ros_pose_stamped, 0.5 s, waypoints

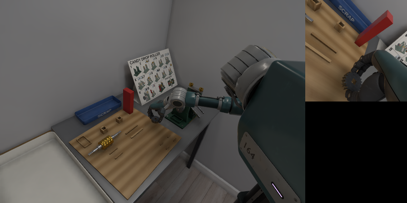R 173 -511 79, -5 -4 -100, 70 -72 0, 36, tips 15 19 125, 24 71 126, 7 70 126, -10 43 56, -22 42 51. Base. Camera 351 146 703, -18 -78 -60, -98 14 11
pose: {position: {x: 0.1731, y: -0.5108, z: 0.0787}, orientation: {x: 0.926, y: 0.376, z: -0.032, w: 0.011}}
gripper: {position: 0.0361}
thumb: {thumb_x: 0.0154, thumb_y: 0.0193, thumb_z: 0.1245}
index: {index_x: 0.0238, index_y: 0.0706, index_z: 0.1256}
middle: {middle_x: 0.0065, middle_y: 0.0703, middle_z: 0.1255}
ring: {ring_x: -0.0100, ring_y: 0.0434, ring_z: 0.0555}
little: {little_x: -0.0219, little_y: 0.0420, little_z: 0.0506}
base: {forward: 0.0000, left: 0.0000, turn_left: 0.000}

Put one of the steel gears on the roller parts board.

pose: {position: {x: 0.1769, y: -0.5096, z: 0.0260}, orientation: {x: 0.928, y: 0.373, z: 0.000, w: 0.000}}
gripper: {position: 0.0216}
thumb: {thumb_x: 0.0183, thumb_y: 0.0507, thumb_z: 0.1153}
index: {index_x: 0.0216, index_y: 0.0534, index_z: 0.1213}
middle: {middle_x: 0.0055, middle_y: 0.0542, middle_z: 0.1199}
ring: {ring_x: -0.0102, ring_y: 0.0437, ring_z: 0.0554}
little: {little_x: -0.0215, little_y: 0.0420, little_z: 0.0505}
base: {forward: -0.0001, left: -0.0001, turn_left: -0.001}
